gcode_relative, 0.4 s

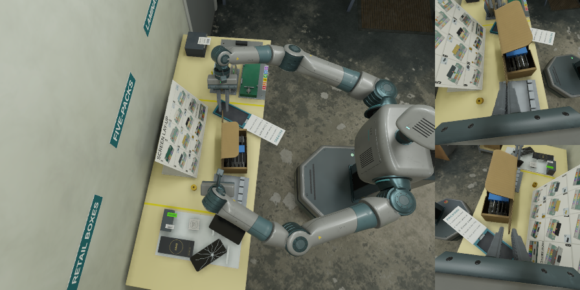R 774 -169 177, -2 50 -87, 100 3 -1, 22. L 766 166 163, 0 -50 -87, -100 -1 0, 2. Base. Camera 673 433 1360, 9 -33 -94, -99 -7 -7

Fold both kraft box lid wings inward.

T1 G91 G1 X4.5 Y6.0 Z-10.1 A0.1 B0.0 C0.8 S22.0
T2 G91 G1 X0.0 Y0.0 Z0.0 A0.0 B0.0 C0.0 S0.5
